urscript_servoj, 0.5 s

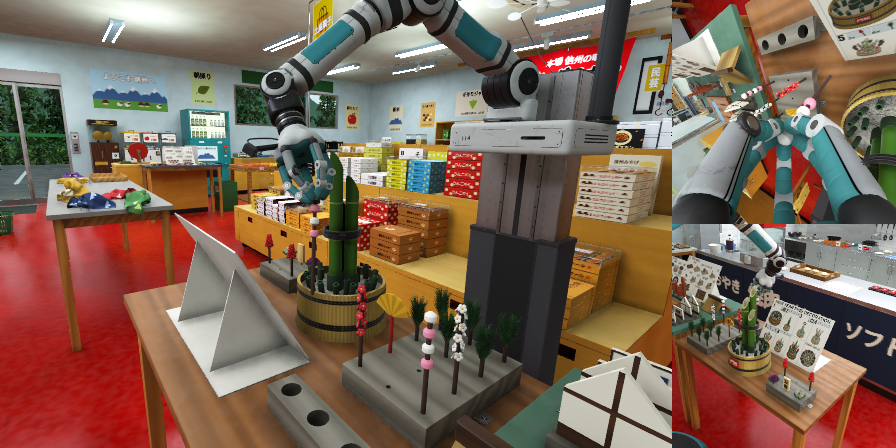R joints 15 55 75 39 65 121, 694 -14 1090, 2 59 -81, -92 -30 -24, 10, tips 0 -12 145, 12 -4 146, 8 11 146, -8 11 145, -12 -4 146. Torso joints 887. Base. Camera 1084 579 1190, -58 -78 -22, -80 59 2
servoj([0.2532, 0.9603, 1.3060, 0.6856, 1.1353, 2.1183])
rq_move(239)
set_thumb([0.000, -0.012, 0.145])
set_index([0.012, -0.004, 0.146])
set_middle([0.008, 0.011, 0.146])
set_ring([-0.008, 0.011, 0.145])
set_little([-0.012, -0.004, 0.146])
set_torso([0.887])
set_base([0.000, 0.000, 0.0000])

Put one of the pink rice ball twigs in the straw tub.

servoj([0.4323, 0.9414, 1.2779, 0.5846, 1.2769, 2.0241])
rq_move(226)
set_thumb([0.000, 0.011, 0.129])
set_index([-0.021, 0.007, 0.118])
set_middle([-0.012, -0.016, 0.119])
set_ring([0.012, -0.016, 0.119])
set_little([0.021, 0.007, 0.118])
